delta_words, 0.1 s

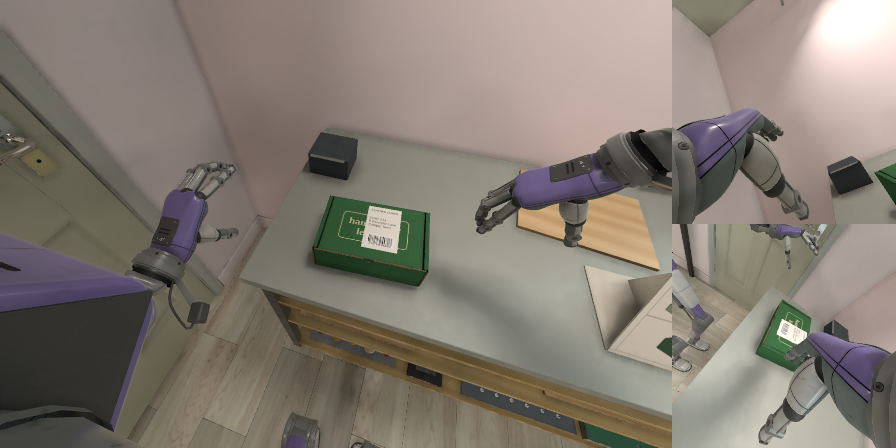R 301 336 234, 20 98 -5, -90 21 39, 96, tips 15 -13 123, 21 106 124, 4 107 126, -13 106 121. L -191 345 307, 29 52 80, -5 84 -53, 96, tips 15 12 123, 21 -106 124, 4 -106 126, -13 -107 122. Base. Head 18 53. Camera 1335, 0 80 60, 100 0 0

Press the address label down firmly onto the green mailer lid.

done
